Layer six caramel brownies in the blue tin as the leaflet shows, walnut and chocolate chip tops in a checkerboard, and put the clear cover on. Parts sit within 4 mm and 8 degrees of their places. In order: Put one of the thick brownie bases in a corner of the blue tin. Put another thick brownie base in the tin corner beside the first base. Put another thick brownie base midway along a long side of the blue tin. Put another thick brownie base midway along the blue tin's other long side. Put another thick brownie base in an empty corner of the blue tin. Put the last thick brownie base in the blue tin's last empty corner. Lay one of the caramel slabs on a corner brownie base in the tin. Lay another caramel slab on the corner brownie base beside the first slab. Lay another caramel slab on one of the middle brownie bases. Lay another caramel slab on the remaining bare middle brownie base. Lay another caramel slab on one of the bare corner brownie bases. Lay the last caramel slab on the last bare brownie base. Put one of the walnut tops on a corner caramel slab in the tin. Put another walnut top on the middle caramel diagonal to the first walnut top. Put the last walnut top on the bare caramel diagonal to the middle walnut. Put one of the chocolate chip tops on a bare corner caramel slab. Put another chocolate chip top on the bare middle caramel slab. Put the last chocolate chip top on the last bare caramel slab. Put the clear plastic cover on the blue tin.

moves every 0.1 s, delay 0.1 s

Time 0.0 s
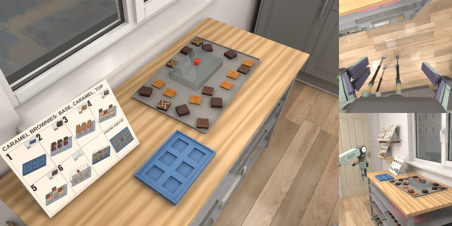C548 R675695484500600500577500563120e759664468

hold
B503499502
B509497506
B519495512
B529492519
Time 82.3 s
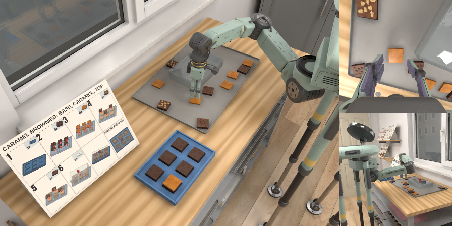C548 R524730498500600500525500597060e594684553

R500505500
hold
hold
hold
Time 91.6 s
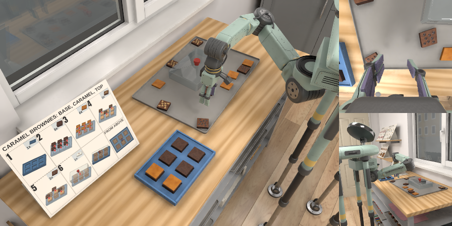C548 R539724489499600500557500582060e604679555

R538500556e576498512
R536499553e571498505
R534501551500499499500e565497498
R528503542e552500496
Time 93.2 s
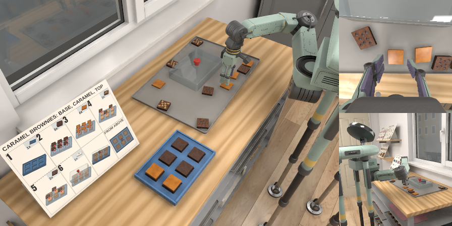C548 R563733523500600500556500583060e646684557

R501518499
R500517500
R500515500
R501511500
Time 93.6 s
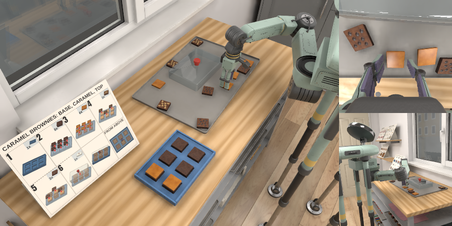C548 R563739523500600501556499583060e646687558

R500507500
R500504500
hold
hold
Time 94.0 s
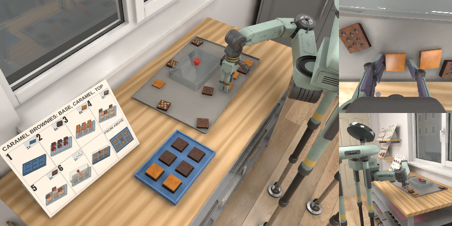C548 R564742523500600501556500583060e647689558

R500500500500500500486
hold
hold
hold
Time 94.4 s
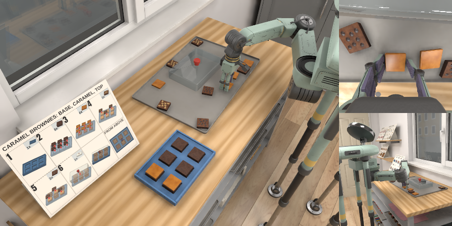C548 R564742523500600501556500583050e647689558

hold
hold
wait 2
R500494500
R500486500
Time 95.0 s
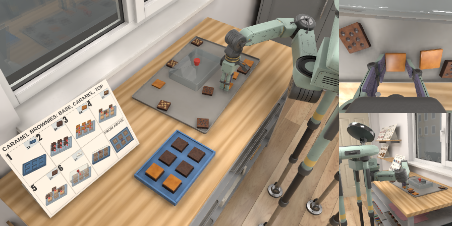C548 R564741523500600500556500583049e647688558

R500477500
R499472498
R496468493
R493470485
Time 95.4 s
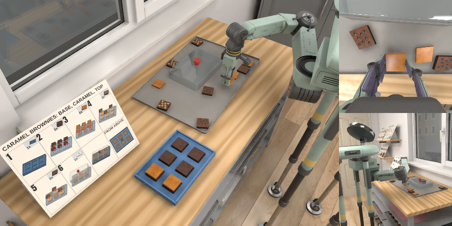C548 R563730522500600501556500583049e645682557

R488476472
R482482460499501500500e463476498
R477491451e453476496
R474497444e444476492
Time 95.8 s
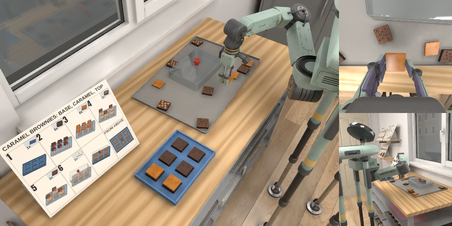C548 R556722507500600500557500582049e630673556

R472501440500501500500e438479489
R472501440e431495488
R472500440499501501500e430500483
R472500440e430504477
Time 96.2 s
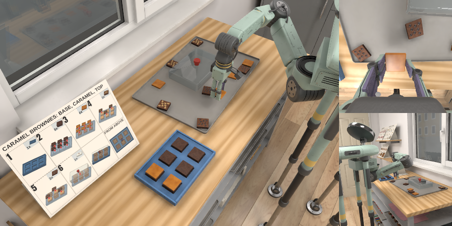C548 R544722482501600501558499582049e602668551

R472500440499501501500e432504471
R473501439e437500464
R472501440499501500500e441500459
R472500440e443509456
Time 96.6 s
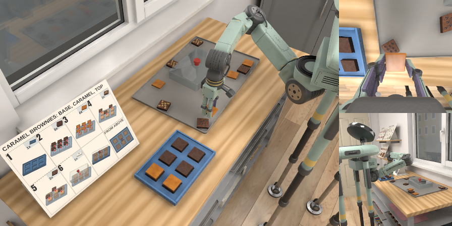C548 R532722457501600501559499581049e574667536

R472500440499501501500e449508453
R472501441
R473501441500501501500
R472501441500501501500
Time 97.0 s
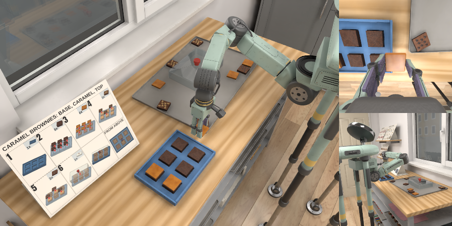C548 R521722432501600501560499580049e555669515

R472501442
R475501447499501501500
R479503457
R484507467
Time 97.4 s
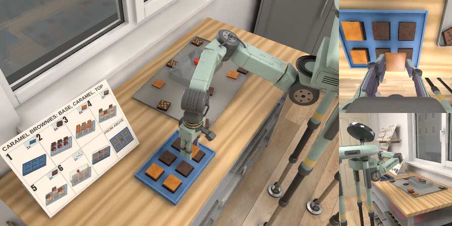C548 R510723408501600501561499579049e545670492

R489511481
R494514491
R497513498
R499511500
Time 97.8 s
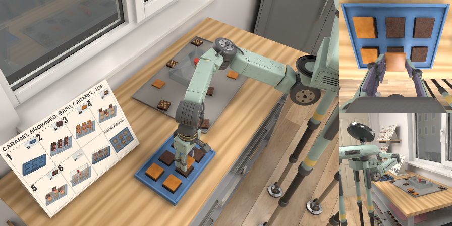C548 R508727404500600500561500579049e543672487

R500508500
R500505501
R500502501
hold
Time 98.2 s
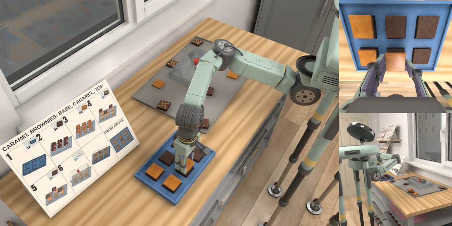C548 R508730404500600500561500579049e543673487

R500500500
hold
R500501500
R499504500
R499508500
R499511500
R500512500500500501500
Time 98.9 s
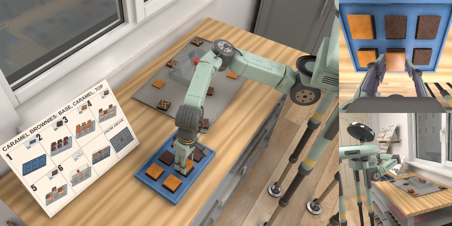C548 R508732404500600500561500579049e542675487

R500510500
R500507500
R500505501
hold
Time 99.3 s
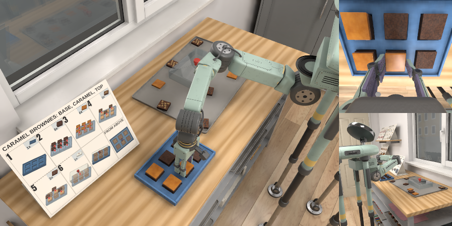C548 R508736404500600500561500579049e542676488

hold
hold
R499502500500500500515
R499502500500500500510
R500501500
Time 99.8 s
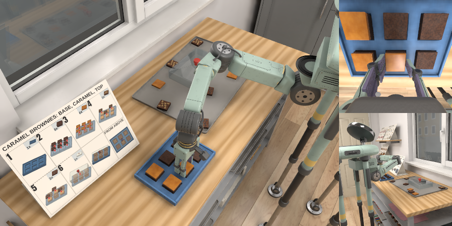C548 R507736404500600500561500579052e542677488

hold
hold
hold
R500496500
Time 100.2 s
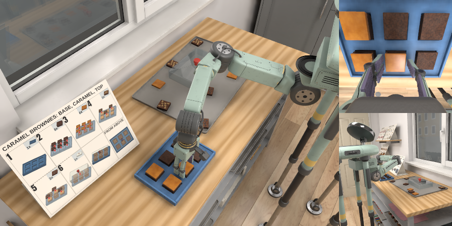C548 R508736404500600500561500579060e542676488

R500492500
R500487500
R499483502500500499500
R498481507
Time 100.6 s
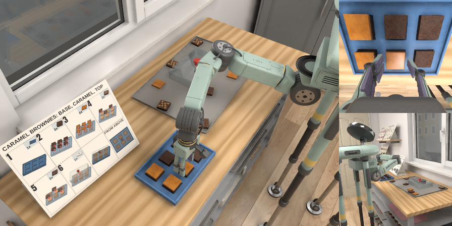C548 R507731404500600500561500579060e542674488

R497481515
R494485529
R491490540500499500500
R488495551
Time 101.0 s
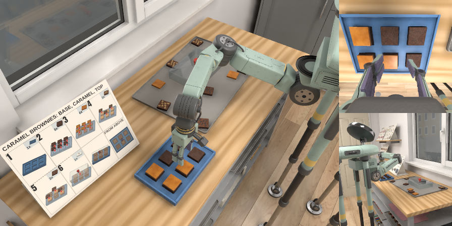C548 R505725415500600500560500580060e545672496

R486498558
R486500561500499500500
R486501561
R486500561
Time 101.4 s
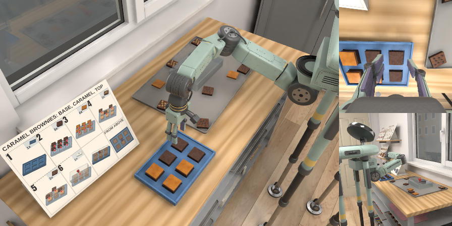C548 R499725440500600499559501581060e553673513

R486500560501499500500
R485500562
R485500562
R486500562500499500500
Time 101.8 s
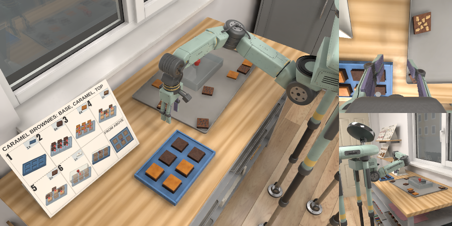C548 R494724466500600500559500581060e561675526

R487500559
R486500560501499500500
R486500560
R486500561
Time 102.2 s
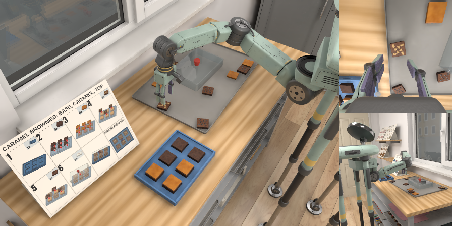C548 R488724491500600500557500582060e567677534

R486500562500499500500
R486500558
R487501554501499500500
R490503544
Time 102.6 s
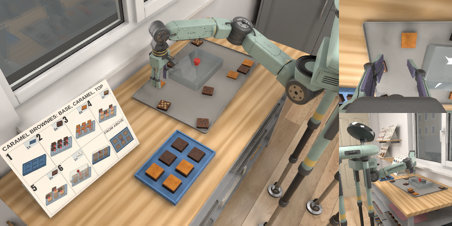C548 R483724516500600499556500583060e569679536

R492506533
R495510520
R497513509
R499513503
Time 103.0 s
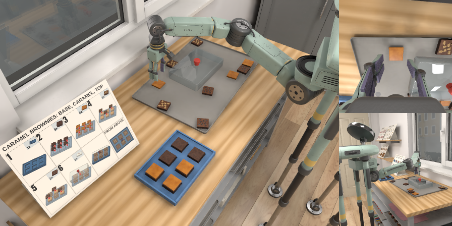C548 R480728526500600500556500583060e569681537

R500511501
R500508500
R500505499
hold
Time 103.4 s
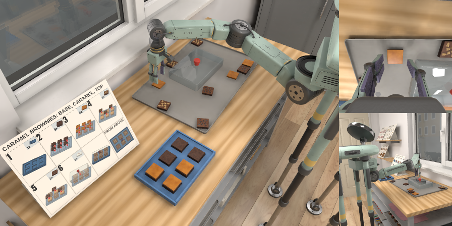C548 R480732526500600500556500583060e569683538

hold
hold
R500506500
R500513499
R500518499
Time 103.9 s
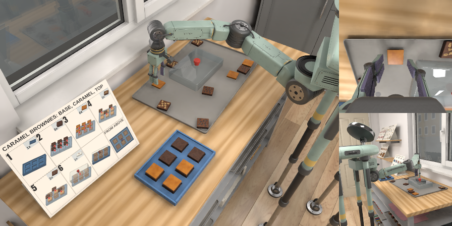C548 R480735526500600500556500583060e569684538

R499517500
R500514500
R500511500
R500507500
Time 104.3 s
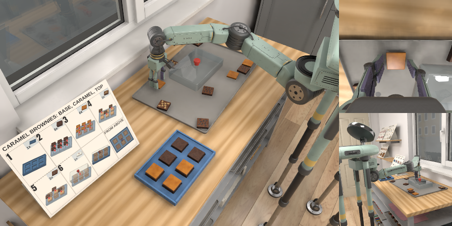C548 R480741526500600500556500583060e569687539

R500504500
hold
hold
R500500500500500500486
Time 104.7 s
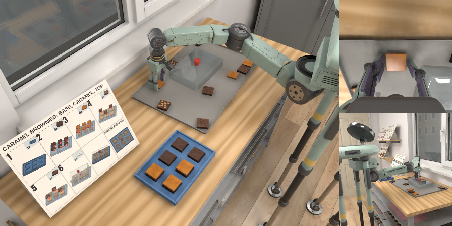C548 R480742526500600500556500583060e569688539

hold
hold
hold
hold
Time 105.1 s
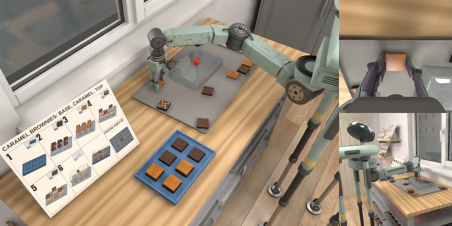C548 R480742526500600500556500583049e569688539

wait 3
R500494500
R500487500
R500477500
R500471498
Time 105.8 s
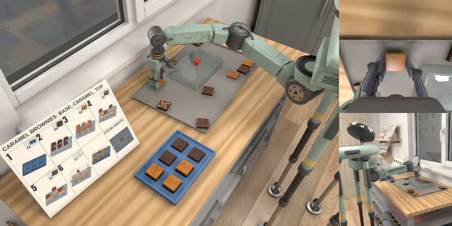C548 R480737526500600500556500583049e569685538

R501467493
R502469484
R503475471
R504482459500501500500
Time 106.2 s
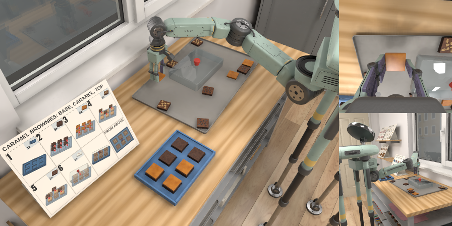C548 R481724519500600500556500583049e569679536

R506491450
R506498444
R506500440
R507500438499501500500
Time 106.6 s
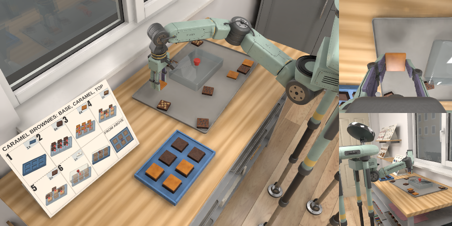C548 R483722496500600501557500582049e565676532

R507500439
R507500439
R507500439
R507500439500501500500
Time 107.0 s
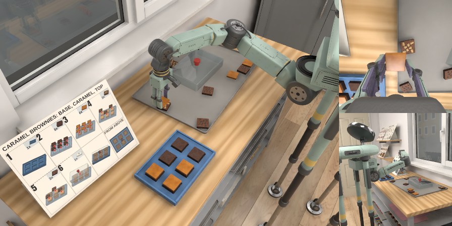C548 R486722470500600500558500582049e558675523

R506500440
R506500439499501500500
R507500439
R507500439499501500500
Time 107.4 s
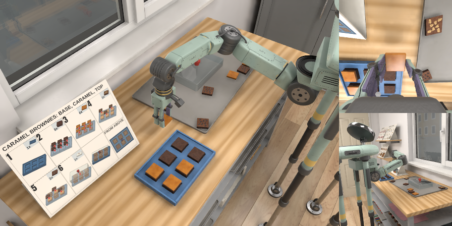C548 R489722441500600500559500581049e550674510

R507500442500501500500
R506500446
R505502455
R504506467
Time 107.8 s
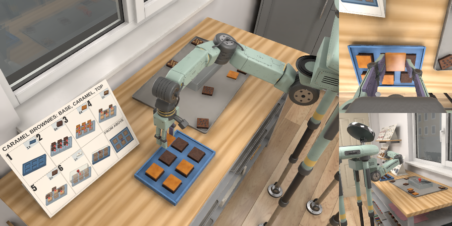C548 R491722422500600501560499580049e544673494

R502510480
R501513490
R500512497
R500511499
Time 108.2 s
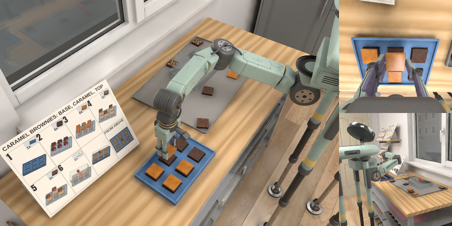C548 R492728416500600500560500580049e543676490

R500508500
R500505500
hold
hold
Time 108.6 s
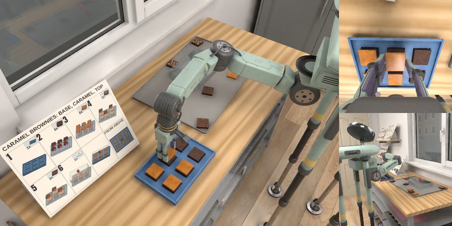C548 R492729416500600500560500580049e542677491

hold
R500504500500501500500
R500509500
R501512501
R501512501
R500510500
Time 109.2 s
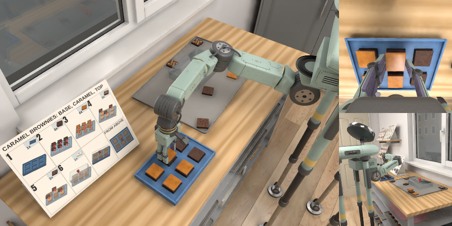C548 R492733416500600500560500580049e542679491

R499507500
R500504500
R500503500
hold
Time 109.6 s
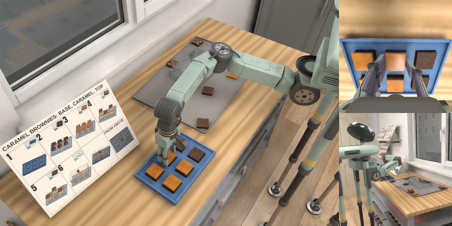C548 R492736416500600500560500580049e542680491

hold
R500501500500500500515
R500501500500500500510
hold
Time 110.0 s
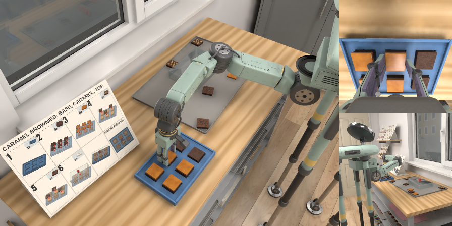C548 R492736416500600500560500580053e542680491

hold
hold
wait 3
R500497500
R500493500
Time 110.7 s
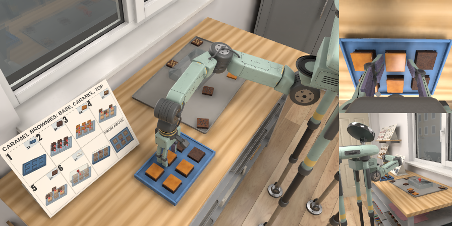C548 R492736416500600500560500580060e542680491

R500487500
R501483501500501500500
R504481506500502500500
R508482514500504500500
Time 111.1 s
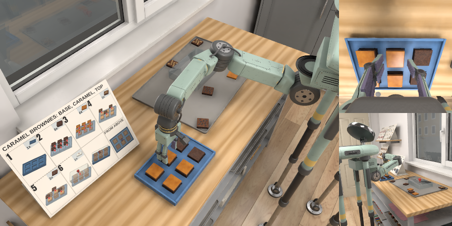C548 R493729417500600500561500579060e543676492

R515485525500508500500
R522490535500511500500
R528495543500514500500e523488546
R531498549500515499500e529489551
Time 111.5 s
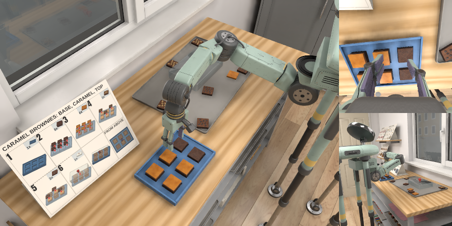C548 R503725433499600500574501567060e550672507

R534500552500516499500
R533500552500517499500
R534501553500517499500
R534501553500517499500
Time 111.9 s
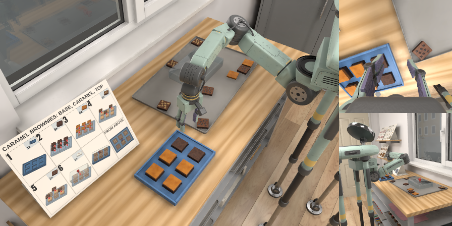C548 R515725452499600500587501550060e565669528

R534501553500516499500
R534500553500516498500
R534500553500517498500
R533500553500517499500
